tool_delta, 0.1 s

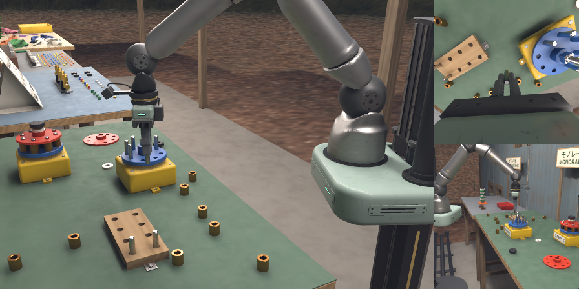R -176 377 971, 0 100 0, -5 0 100, 10. Base. Camera 527, 0 35 94, 100 0 0

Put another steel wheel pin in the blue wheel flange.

R492552494500500500490
